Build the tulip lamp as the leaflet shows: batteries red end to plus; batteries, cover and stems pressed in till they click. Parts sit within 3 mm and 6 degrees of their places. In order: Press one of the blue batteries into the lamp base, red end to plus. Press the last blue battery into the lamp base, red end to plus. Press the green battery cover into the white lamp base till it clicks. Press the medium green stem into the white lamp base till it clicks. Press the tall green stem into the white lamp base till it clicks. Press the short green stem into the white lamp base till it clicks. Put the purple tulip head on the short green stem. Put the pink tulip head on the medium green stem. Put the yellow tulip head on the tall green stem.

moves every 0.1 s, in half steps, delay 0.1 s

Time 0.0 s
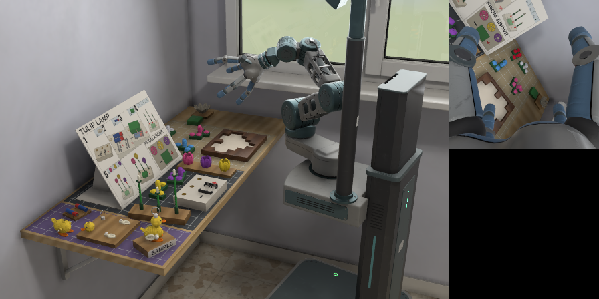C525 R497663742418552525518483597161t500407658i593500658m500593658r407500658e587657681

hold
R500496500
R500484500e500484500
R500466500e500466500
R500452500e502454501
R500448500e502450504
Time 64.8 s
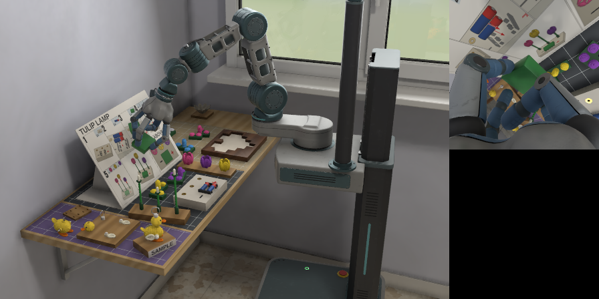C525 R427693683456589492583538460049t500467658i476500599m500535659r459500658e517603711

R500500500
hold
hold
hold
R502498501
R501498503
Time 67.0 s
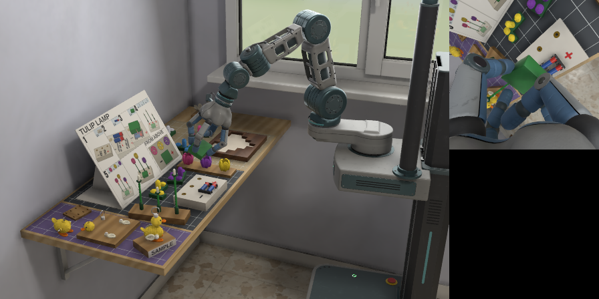C525 R478693669455589493583539460049t500467658i476500599m500535659r459500658e567603696

hold
hold
hold
hold
hold
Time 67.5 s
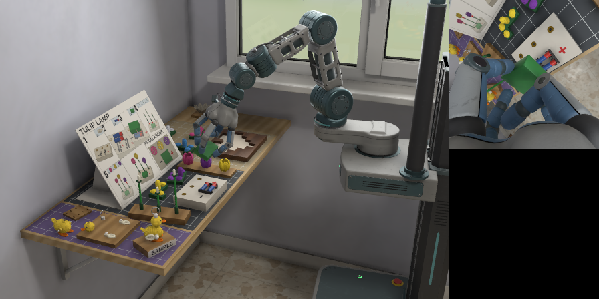C525 R481693668455589493583539460049t500467658i476500599m500535659r459500658e571603695

hold
R500516500494498499500
R500534500488496497500
R498556503476494493500
R499570502465492488500
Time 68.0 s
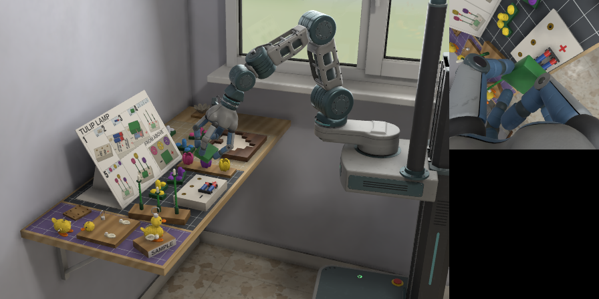C525 R481696668456589489584536460049t500467658i476500599m500535659r459500658e569604696

R501580503457490486500
R500582504455490485500
R500572504463492487500
R501558503475494492500
R502540501485496498500
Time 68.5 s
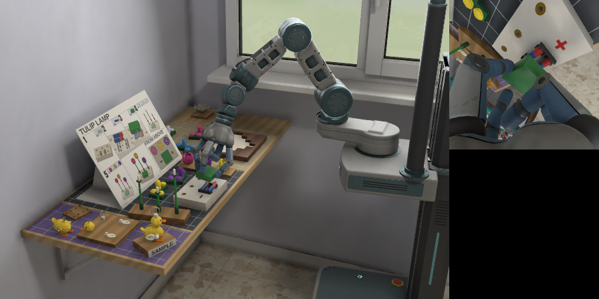C525 R481716667469585458590512458049t500467658i476500599m500535659r459500658e553613707

R502526501
R500512500
R501504498
R500500500
hold
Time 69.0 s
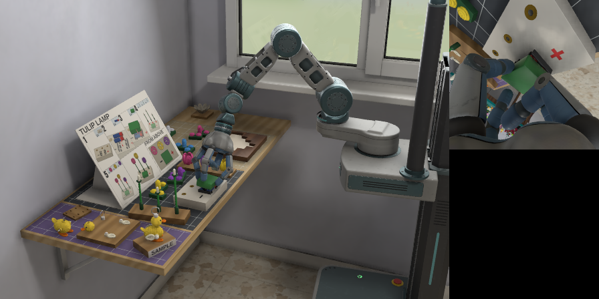C525 R481722667471582452591508459049t500467658i476500599m500535659r459500658e547617710

hold
R500502500501500498500
R502506501
R501508503499498497500
R501508503
R499504502
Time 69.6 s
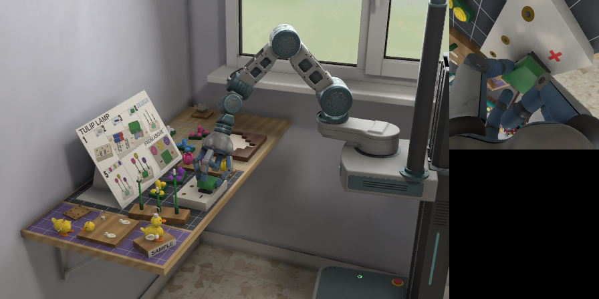C525 R481723668472583451591507460049t500467658i476500599m500535659r459500658e546618710

R497502498
R495502497501500498500
R497506498502500497500
R498510499503500490500t500501500m500497498
R497512501505500484500m500495497
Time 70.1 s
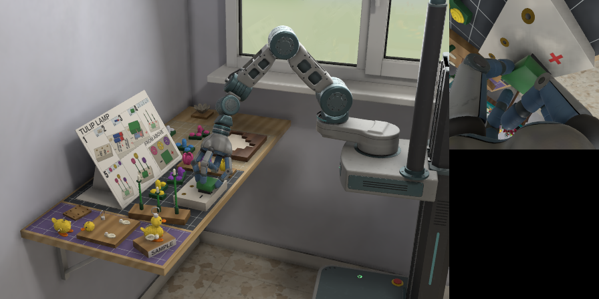C525 R481724667474584452591505460049t500467657i476500599m500535659r459500658e545618709

R497514501505500484500t500502500m500493496
R498512499t500505499m500491496
R500508500t500507498m500488496
Rt500509498m500487496
hold
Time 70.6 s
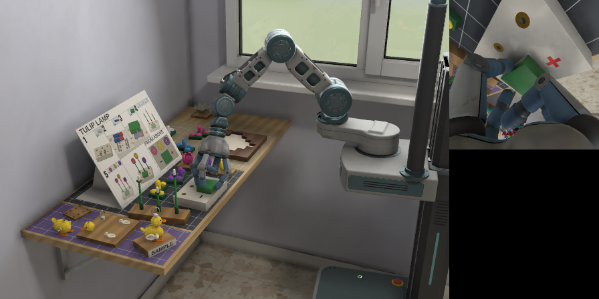C525 R481727667481587454592499460050t500466658i476500599m500535657r459500658e542621708

hold
Rt500501499m500497500
Rt500504499m500492500
Rt500507498m500488500
Rt500510498
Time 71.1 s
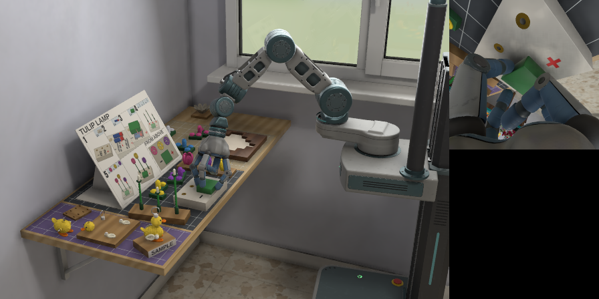C525 R480727667481587454592499460051t500466658i476500599m500536659r459500658e542621708

Rt500512497m500485498
Rt500515496m500481494
Rt500516495m500479493
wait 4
R501506498
R501510498
R501512498
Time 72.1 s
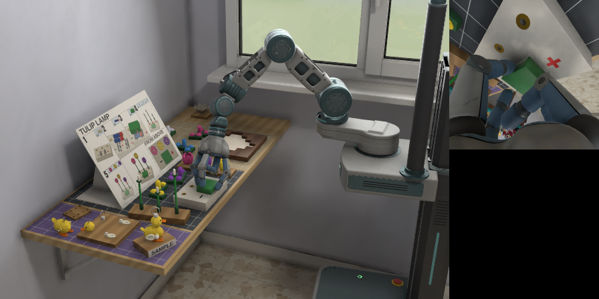C525 R480727668481587454592499460049t500469658i476500599m500536661r459500658e542621708

R501516498
R501518498t500501499
R503520499t500501498
R503520499t500502497
R499518502t500507497
